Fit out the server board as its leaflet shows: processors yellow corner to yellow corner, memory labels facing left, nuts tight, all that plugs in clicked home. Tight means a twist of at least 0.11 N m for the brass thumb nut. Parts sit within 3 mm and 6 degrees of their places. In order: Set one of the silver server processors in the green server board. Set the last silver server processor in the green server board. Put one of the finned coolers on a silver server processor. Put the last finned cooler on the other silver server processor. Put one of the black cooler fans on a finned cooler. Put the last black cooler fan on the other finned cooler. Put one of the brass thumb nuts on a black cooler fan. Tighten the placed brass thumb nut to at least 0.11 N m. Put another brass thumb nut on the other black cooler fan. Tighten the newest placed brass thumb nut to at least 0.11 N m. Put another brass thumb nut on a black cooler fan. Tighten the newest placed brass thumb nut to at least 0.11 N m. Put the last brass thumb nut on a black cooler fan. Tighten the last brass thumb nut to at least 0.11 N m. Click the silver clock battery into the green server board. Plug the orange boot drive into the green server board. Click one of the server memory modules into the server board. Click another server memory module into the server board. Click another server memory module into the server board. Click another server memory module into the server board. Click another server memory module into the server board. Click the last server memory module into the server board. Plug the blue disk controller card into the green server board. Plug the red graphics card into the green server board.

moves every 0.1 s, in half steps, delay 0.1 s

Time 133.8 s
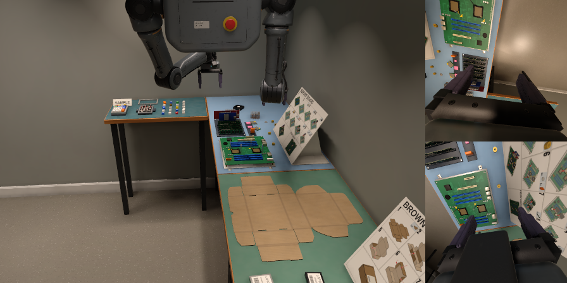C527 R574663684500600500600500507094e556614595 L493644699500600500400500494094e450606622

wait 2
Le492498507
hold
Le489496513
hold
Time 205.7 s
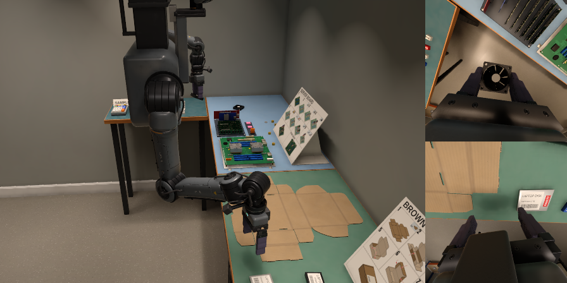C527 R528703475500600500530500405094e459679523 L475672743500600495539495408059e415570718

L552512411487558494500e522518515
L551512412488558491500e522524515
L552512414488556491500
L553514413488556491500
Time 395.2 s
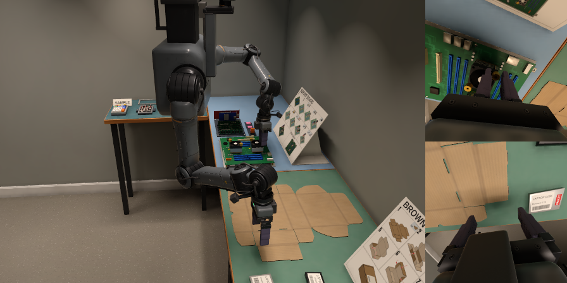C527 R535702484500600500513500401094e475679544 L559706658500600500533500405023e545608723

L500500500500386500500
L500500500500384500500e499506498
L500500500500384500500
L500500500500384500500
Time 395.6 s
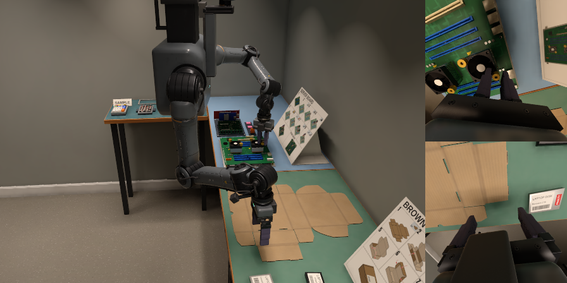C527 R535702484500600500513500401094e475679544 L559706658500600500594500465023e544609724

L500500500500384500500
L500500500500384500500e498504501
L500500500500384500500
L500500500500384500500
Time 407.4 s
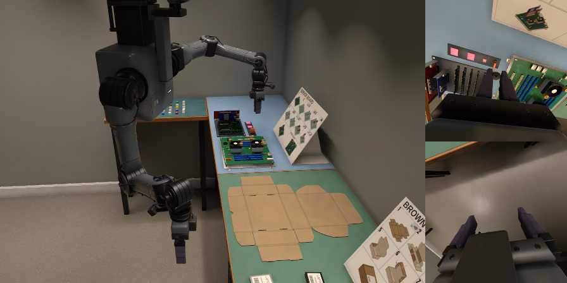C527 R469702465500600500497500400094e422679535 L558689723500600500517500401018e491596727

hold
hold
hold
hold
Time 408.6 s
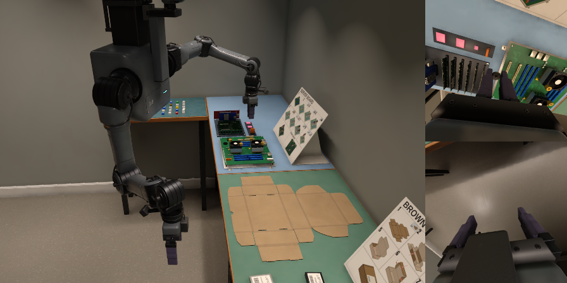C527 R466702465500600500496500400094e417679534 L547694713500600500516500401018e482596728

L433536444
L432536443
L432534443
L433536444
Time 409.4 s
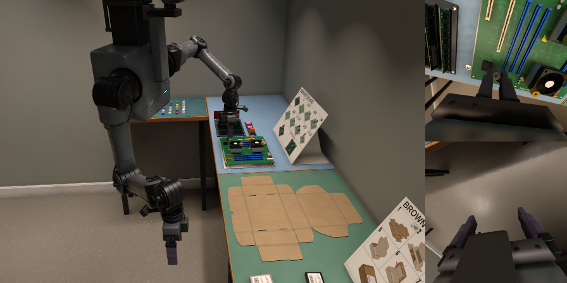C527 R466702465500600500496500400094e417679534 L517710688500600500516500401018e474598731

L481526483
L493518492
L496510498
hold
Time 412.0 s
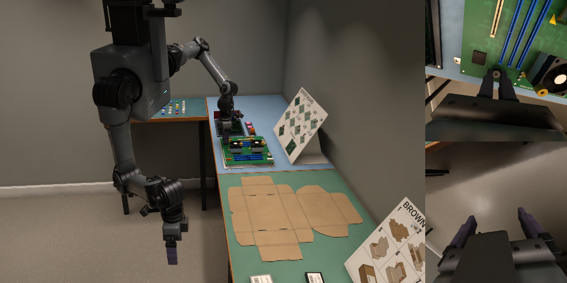C527 R466702465500600500496500400094e417679534 L513716685500600500516500401009e477599730

L500516500
L500518500
hold
hold
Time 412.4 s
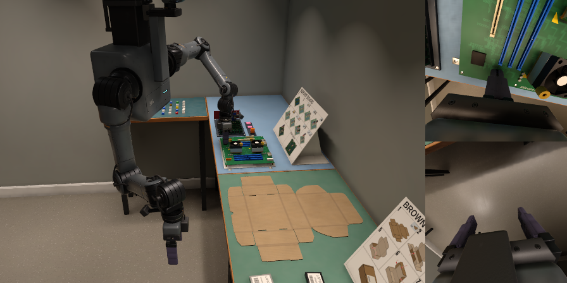C527 R466702465500600500496500400094e417679534 L513717685500600500516500401003e478599730

L500506500
L500496500
L500494500
hold
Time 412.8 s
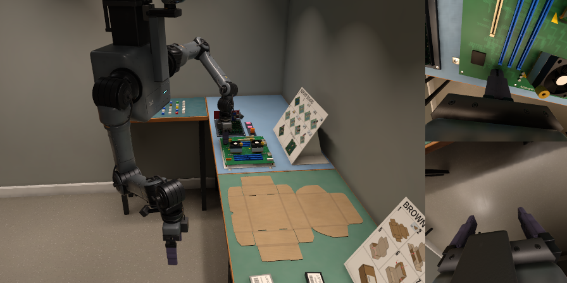C527 R466702465500600500496500400094e417679534 L513717684500600500516500401003e478599730

L501498502
hold
L501496502500500500504
L509476507
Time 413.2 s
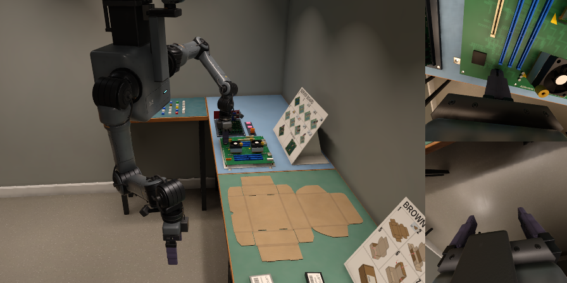C527 R466702465500600500496500400094e417679534 L513716685500600500516500401003e478599730

L520458518500502500506
L539468540
L558488556500504500505
L567496563500504500500
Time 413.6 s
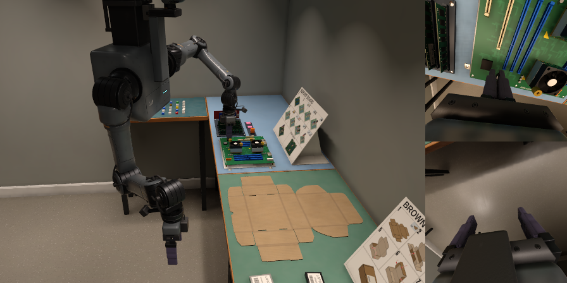C527 R466702465500600500496500400094e417679534 L519710691500600500515500401013e474598731

L568496565500504500504
L566496566500506500500
L568496565500506500505
L567496563502504499500
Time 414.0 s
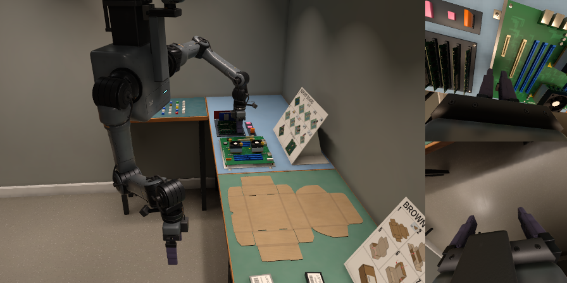C527 R466702465500600500496500400094e417679534 L534709705500600499511499401022e477598730

L567496563502504499503
L564498562500504500500e543502482
L559500558500504500500e548498479
L544508539
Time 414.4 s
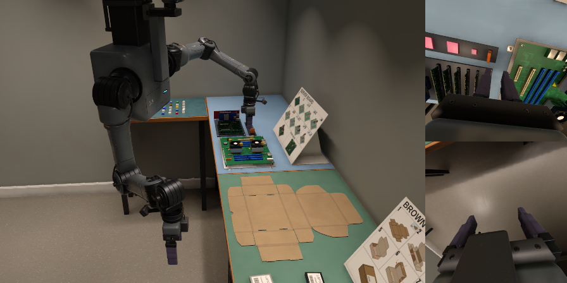C527 R466702465500600500496500400094e417679534 L549709719500600499508499400025e486599727

L525518523502502499500
L506516510
hold
hold
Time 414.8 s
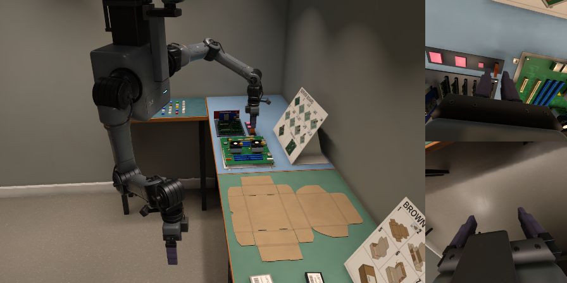C527 R466702465500600500496500400094e417679534 L553711724500600500506500400025e492600723

hold
L499516498
L500532500
L500534500
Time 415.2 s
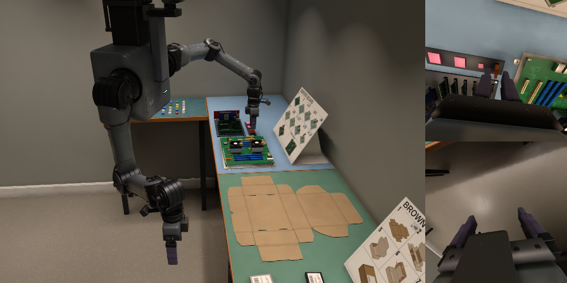C527 R466702465500600500496500400094e417679534 L553714724500600500506500400025e492600723

L500526500
L500514500
hold
L502500499
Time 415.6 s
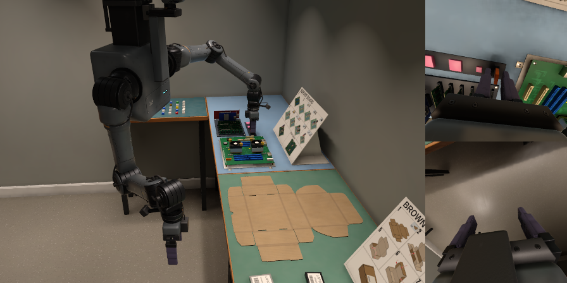C527 R466702465500600500496500400094e417679534 L553718724500600500506500400025e495602721

L502500499500500500475
hold
hold
hold
hold
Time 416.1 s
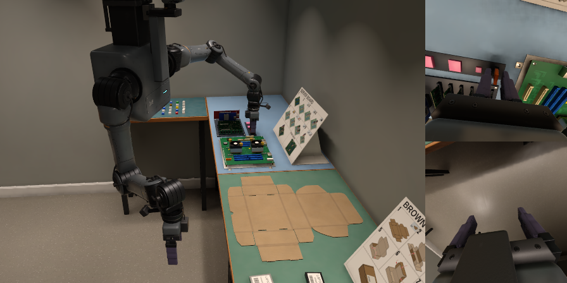C527 R466702465500600500496500400094e417679534 L553718724500600500506500400016e495602721

hold
hold
hold
L500490500
L500480500
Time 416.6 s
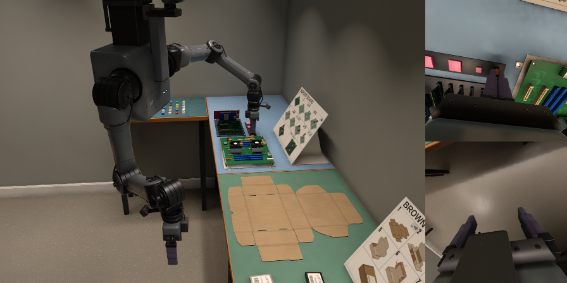C527 R466702465500600500496500400094e417679534 L553718724500600500506500400006e495602721

L500472500
L496466498
L491454484
L483448463
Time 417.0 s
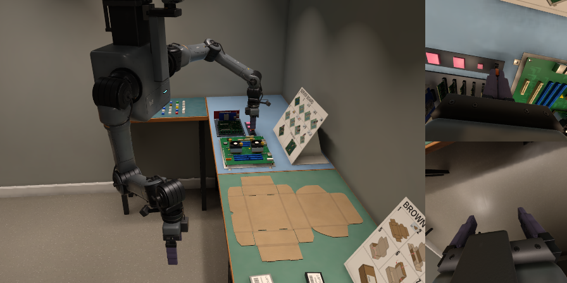C527 R466702465500600500496500400094e417679534 L553712723500600500506500400006e492600723

L472460436
L461476414
L456482405
L455482403
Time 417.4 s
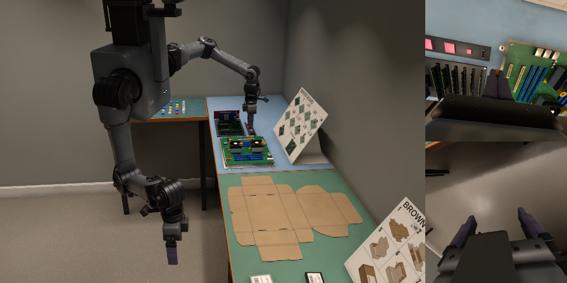C527 R466702465500600500496500400094e417679534 L547704710500600500506500400006e485598727

L458482404
L456484405
L458484404
L456484405
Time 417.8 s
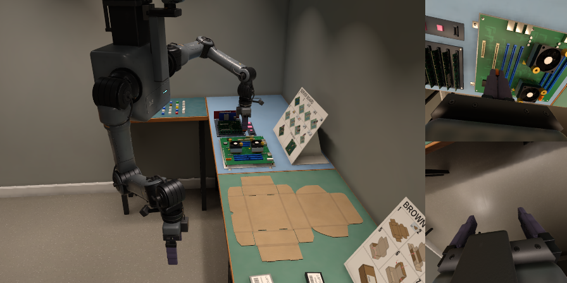C527 R466702465500600500496500400094e417679534 L538699689501600500506500400006e484597728

L456484405e537496483
L458484404
L458482404
L456486405
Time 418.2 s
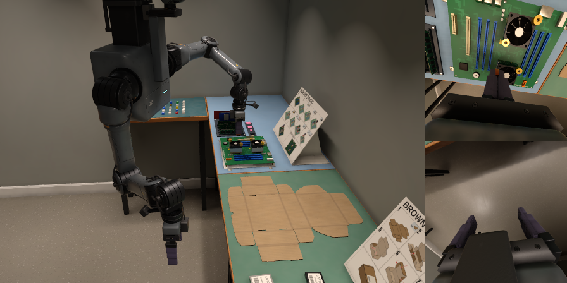C527 R466702465500600500496500400094e417679534 L528696668501600500506500400006e492597724

L456498405
L459518410e573508439
L466548427
L479570448
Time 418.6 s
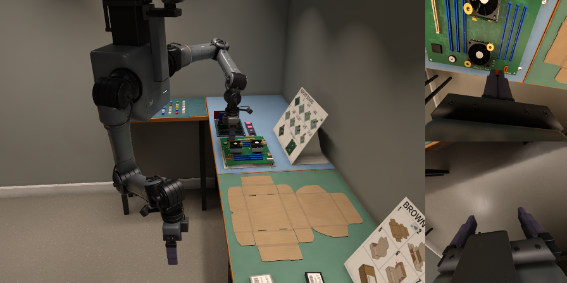C527 R466702465500600500496500400094e417679534 L518696647500600500506500400006e506598713

L487564473
L495544491
L500526500
L501514502
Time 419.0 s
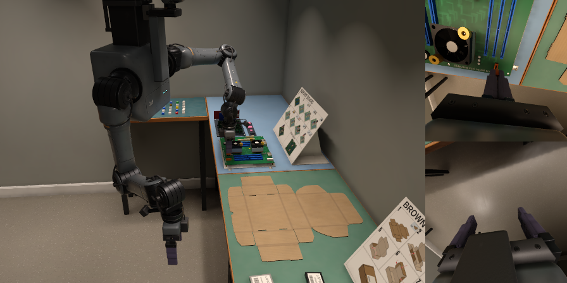C527 R466702465500600500496500400094e417679534 L515709640500600500506500400006e513605705

L502506499
L500502500
hold
hold
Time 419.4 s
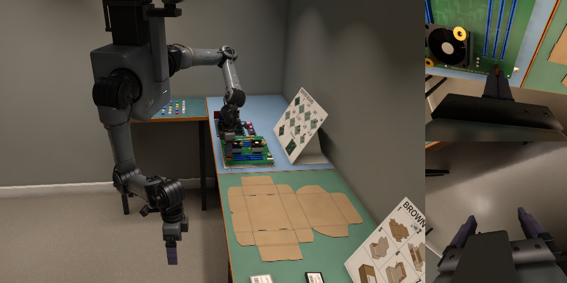C527 R466702465500600500496500400094e417679534 L515711640500600500506500400006e513606704

L498504501
L498508501
L498510501
L498508501
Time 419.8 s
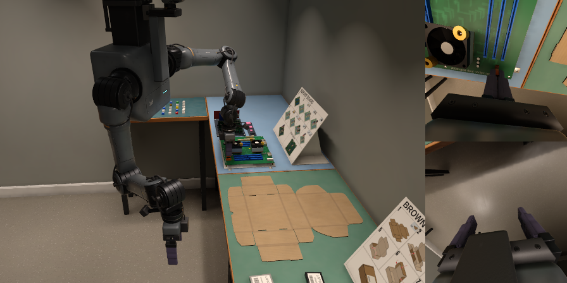C527 R466702465500600500496500400094e417679534 L515712640500600500506500400006e513606704

L497512502
L493520504
L490522506
L488520507
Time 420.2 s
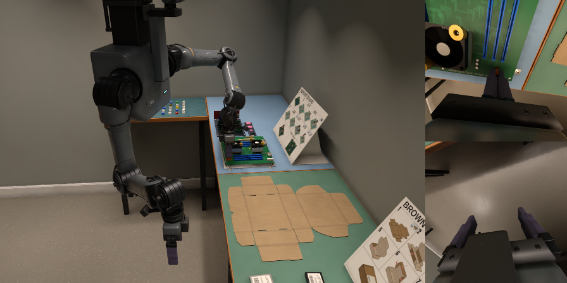C527 R466702465500600500496500400094e417679534 L515714640501600499506499400006e513607705

L488522507
L488520507
L493510504
L498500501
L500498500
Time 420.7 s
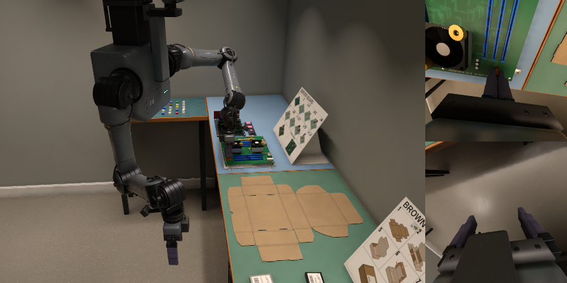C527 R466702465500600500496500400094e417679534 L515714640501600499506499400006e513607705

hold
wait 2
L500500500
hold
hold
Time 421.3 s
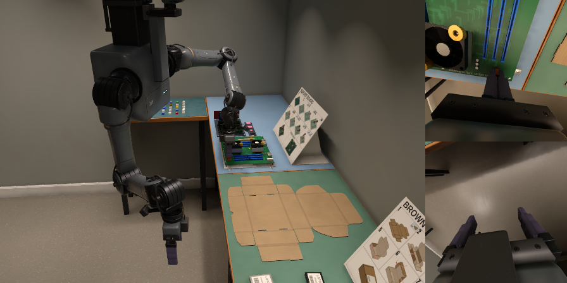C527 R466702465500600500496500400094e417679534 L515714640500600500506500400006e513607704

hold
L500500500500500500512
hold
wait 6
L500464507
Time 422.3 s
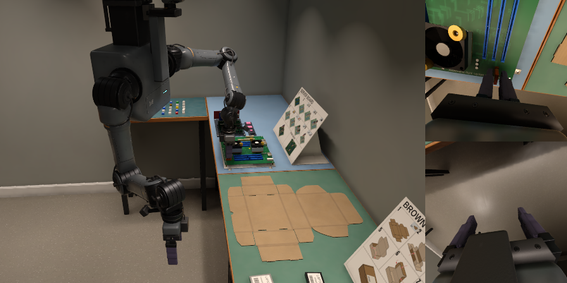C527 R466702465500600500496500400094e417679534 L515714640500600500506500400018e513607704

L501428518
L506420543
L507434568
L506462589
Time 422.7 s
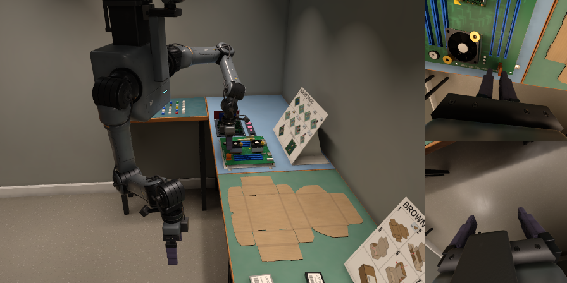C527 R466702465500600500496500400094e417679534 L516702644500600500506500400018e508602711

L507490603
L509508606
L511516605
L511518605
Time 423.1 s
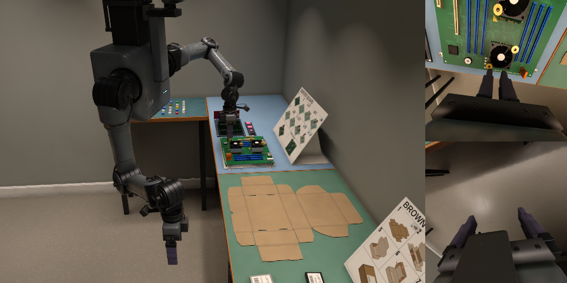C527 R466702465500600500496500400094e417679534 L517698666500600500506500400018e488598726

L509516606
L509516606
L509518606e441498514
L511516605e450504510
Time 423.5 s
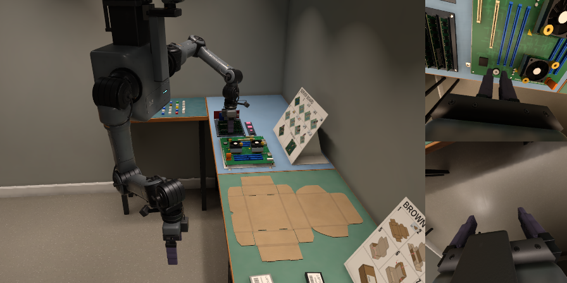C527 R466702465500600500496500400094e417679534 L519701689500600500506500400018e471597732

L511516602
L509522602
L506526594
L504534562
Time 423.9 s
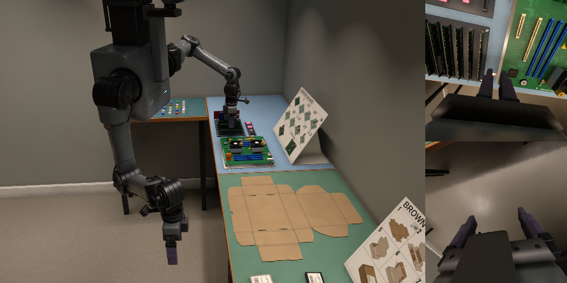C527 R466702465500600500496500400094e417679534 L521706712500600500506500400018e463597734

L503538528
L502526508
hold
hold
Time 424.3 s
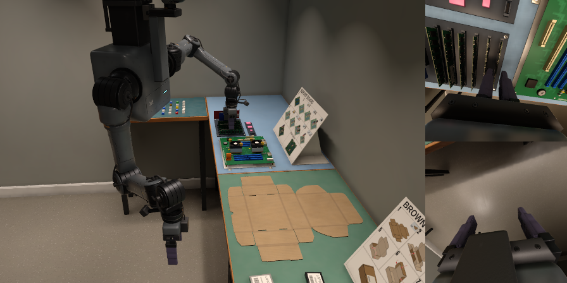C527 R466702465500600500496500400094e417679534 L522712721500600500506500400018e465597734

hold
hold
hold
L502514499
L502528499
